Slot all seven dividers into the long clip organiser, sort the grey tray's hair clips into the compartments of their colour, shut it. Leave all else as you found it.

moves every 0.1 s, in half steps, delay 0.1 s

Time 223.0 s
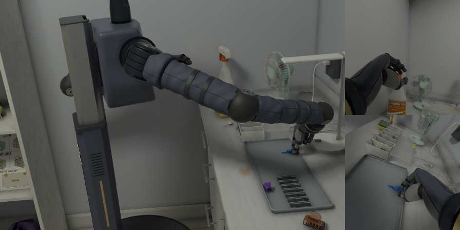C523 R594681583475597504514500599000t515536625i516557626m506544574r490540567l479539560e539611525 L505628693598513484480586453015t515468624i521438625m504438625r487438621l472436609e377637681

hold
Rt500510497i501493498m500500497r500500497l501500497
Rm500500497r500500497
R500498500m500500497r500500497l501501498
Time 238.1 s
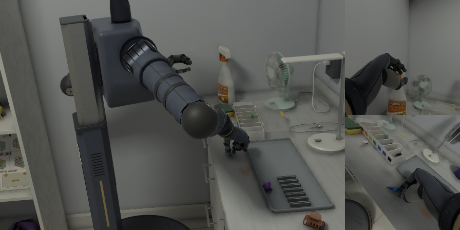C523 R539680586488597523590500544000t515534625i516553626m506544574r490540566l479539559e507604490 L505628693598513484480586453015t515468624i521438625m504438625r487438621l472436609e377637681

R500470500t500507499i500496499m500500497r500500497l500500498
R500480500i501495499m500500497r500501498l500501498
Rt500506499i501493498m500500497r500501498
Rt501507499r500501498l500501498
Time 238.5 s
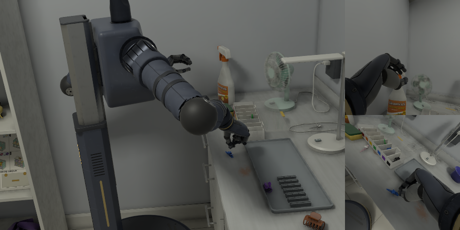C523 R539674586489597523590500544000t515540624i517551625m507544569r490540562l478540556e507601489 L505628693598513484480586453015t515468624i521438625m504438625r487438621l472436609e377637681

Rt501507499i501498500r500501499l501500500
Rt501506499i500499500m500500502r500500501l501499501
Rt500504499i499502500m500500504r500500503l500499503
R502498496t500503499i499501500l500500502
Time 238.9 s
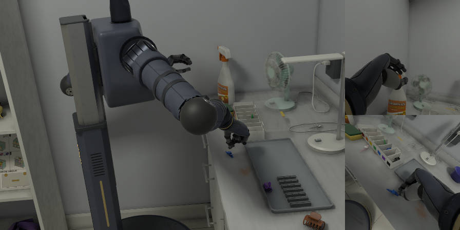C523 R539674586488597523590500544000t515539625i517550625m507544568r490541561l479540555e507601489 L505628693598513484480586453015t515468624i521438625m504438625r487438621l472436609e377637681

R506496488t500498500i499505501m500500503l500500502
R508494486t501493500i499511501m500500503r499500502l500500502
R504496492500502500500t500491499i498514500
Rt500493499i498513500r500500502
